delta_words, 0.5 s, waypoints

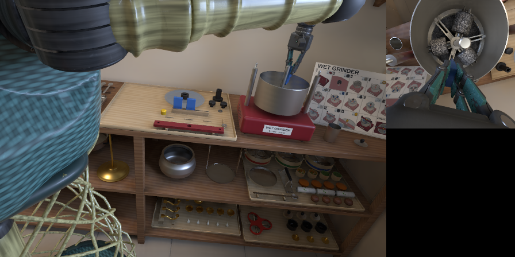R 465 311 1044, -1 100 -1, -81 0 58, 13. Base. Camera 581, 5 54 84, 100 -10 0

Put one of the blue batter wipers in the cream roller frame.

R left 1 down 19 tipaway 0 close 13 B500500500
